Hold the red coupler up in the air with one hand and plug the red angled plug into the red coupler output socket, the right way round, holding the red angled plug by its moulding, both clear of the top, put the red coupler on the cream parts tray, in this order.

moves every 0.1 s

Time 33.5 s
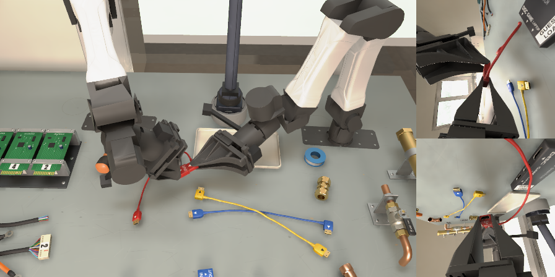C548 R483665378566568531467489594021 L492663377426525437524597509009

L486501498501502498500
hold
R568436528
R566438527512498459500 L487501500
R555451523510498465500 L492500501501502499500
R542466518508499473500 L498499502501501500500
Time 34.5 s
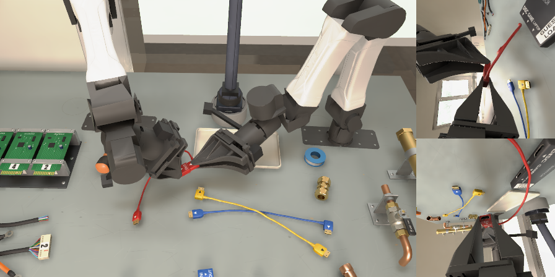C548 R483665377567568529469490594021 L493662377426524437524597509009

R482510500502499508500
R481511500501499509500
hold
hold
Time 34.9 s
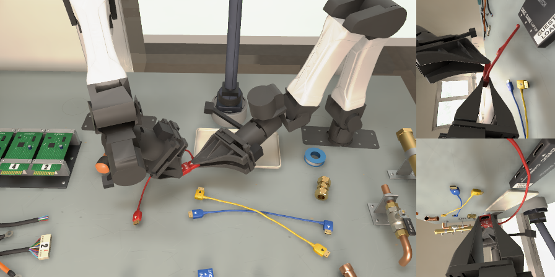C548 R483665377567568530469490594021 L493662378426524437524597509009

R490506504503499505500 L507503499500498499521
R496503506505500502500 L509504500501498498500
R497503507 L512505505501498497500
R499502506503499501500 L515505510502498497500
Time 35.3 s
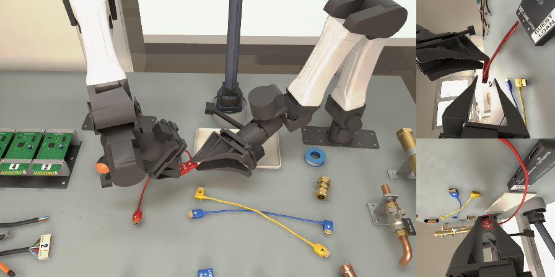C548 R482666378566569531469488594021 L494663378427525437525596510030

R501502508498494502500 L521502513502499497500
R503502513494488504500 L527502512503501497500
R506503519491482507500 L531500501502502498500
R510503525489476508500 L533499488501503498500
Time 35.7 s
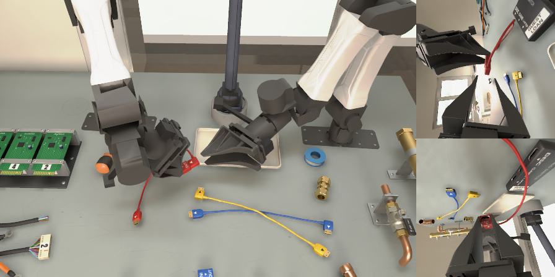C548 R483666380562571534462489592021 L500661380427525437525596510030

R513503525487474508500 L535501473501501498500
R515504523486474507500 L538503463501499497500
R515505523486475507500 L537504455501498497500
R516505523486475506500 L537504450501496497500
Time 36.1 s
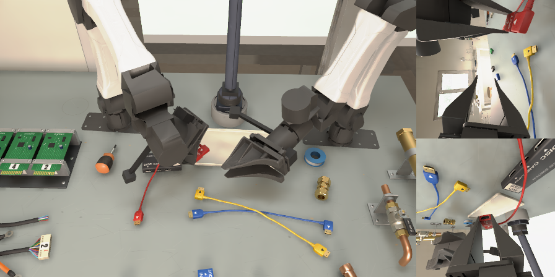C548 R489667388548578540441496580021 L512659367431524432523597511030

R517504523486475505500 L538504448501494498500
R518503522485475504500 L536501449501493499500
R522502522485477502500 L532498452501491499500
R525504521485479500500 L528496458500491500500
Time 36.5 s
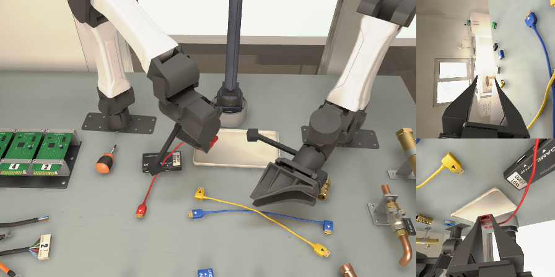C548 R496668396535584542423501563021 L525660350440526424523596515030

R525516520489484500500 L518496471500494499500
R522529520494490501500 L509500484500497499500
R512534523500495503500
R504533524505498505500
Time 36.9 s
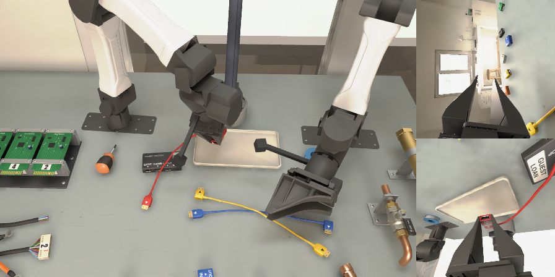C548 R502673405528587541413505550021 L530659343445525420521596516030

R500525519 L498502499
R500514512504501502500
R502507506
hold
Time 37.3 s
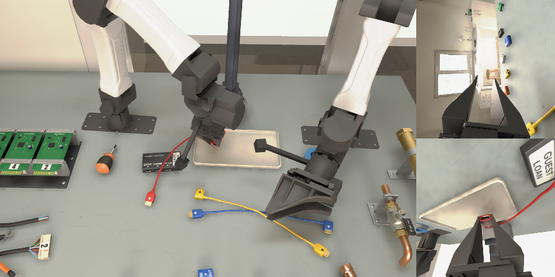C548 R501678409524587544413500549021 L530659343445526420521596516030

hold
hold
R503508501502500499500
R504513499501500498500
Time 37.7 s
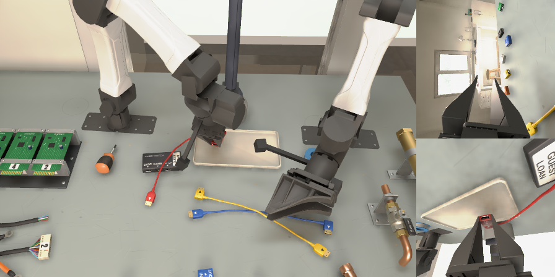C548 R502678408525587543413501549021 L530659343445526420521596516030

R505517498501500497500
R505520497500500497500
R503520496499500498500
R501520493498500499500
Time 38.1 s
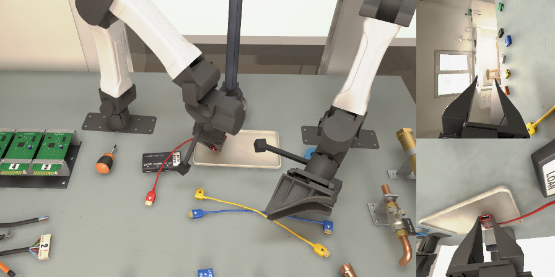C548 R502683407526587543413501549021 L530659343445526420521596516030

R497518495499500501500
R494515497500500502500
R494514498
hold
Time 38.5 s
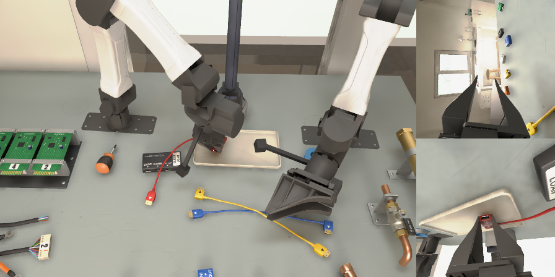C548 R502684407527586543413502550021 L530659343445526420521596516030

hold
R494514498499499503511
hold
hold
hold
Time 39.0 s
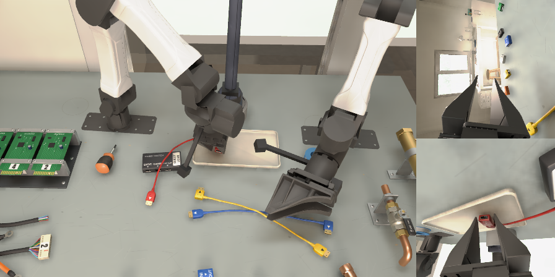C548 R503684407528586543413503550032 L530659343445526420521596516030

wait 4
R488494504501500505500
R486475507503500505500
R484464506502503507500
R485458501500506508500
R489464488497511511500
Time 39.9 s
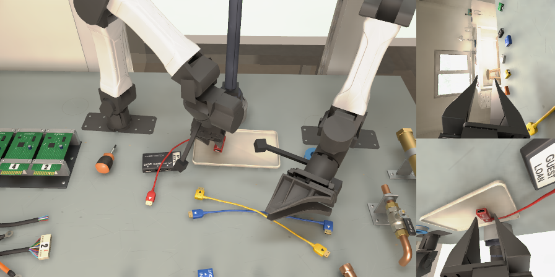C548 R501678408525586544414499551032 L530659343445526420521596516030

R489477478495516516503
R487490468494520519500
R486498461493524520500
R484502458492525519500
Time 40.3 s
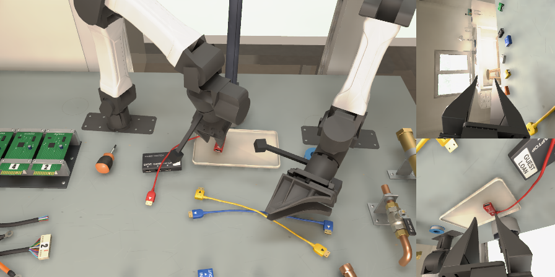C548 R501671401522591536422494563035 L530659343445526420521596516030

R483501458491525518500
R485499458491525518500
R486499459491525517503
R486500459491525517500
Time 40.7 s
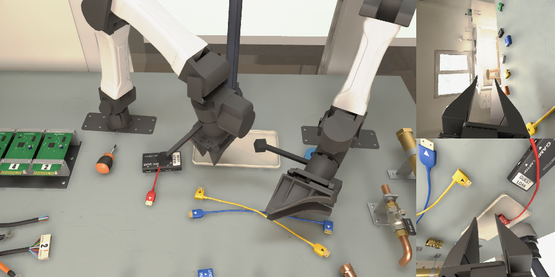C548 R498672391517595526437490577035 L530659343445526420521596516030

R485500460492525516500
R485499459491525516500
R488500458490525514500
R493504455488526512500
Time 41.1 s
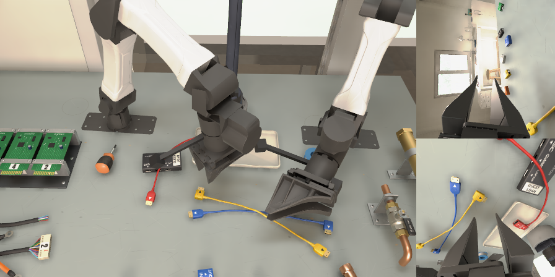C548 R496671377508599514459490591038 L530659343445526420521596516030

R496510453487526510503
R496517454488525510500
R496522456489523509504
R496521464492518507500
